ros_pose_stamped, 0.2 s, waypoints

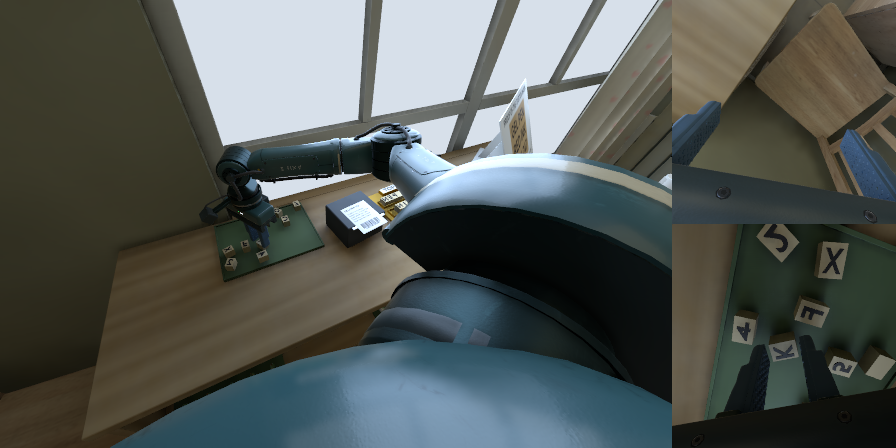R 500 -257 821, 0 0 -100, 99 11 0, 29. L 549 172 1050, 0 0 -100, 0 100 0, 110. Base. Head -50 45. Camera 82 -62 1292, 46 -54 -71, -76 -65 0
right_pose: {position: {x: 0.4996, y: -0.2566, z: 0.8210}, orientation: {x: -0.667, y: -0.745, z: -0.001, w: 0.002}}
right_gripper: {position: 0.0290}
left_pose: {position: {x: 0.5492, y: 0.1719, z: 1.0496}, orientation: {x: 0.000, y: -1.000, z: 0.000, w: 0.000}}
left_gripper: {position: 0.1100}
base: {forward: 0.0000, left: 0.0000, turn_left: 0.000}
head: {pan: -0.866, tilt: 0.785}

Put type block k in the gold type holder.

right_pose: {position: {x: 0.4992, y: -0.2564, z: 0.8094}, orientation: {x: -0.667, y: -0.745, z: -0.001, w: 0.002}}
left_pose: {position: {x: 0.5491, y: 0.1717, z: 1.0497}, orientation: {x: 0.000, y: -1.000, z: 0.001, w: 0.000}}
base: {forward: -0.0002, left: -0.0001, turn_left: 0.000}
head: {pan: -0.861, tilt: 0.785}
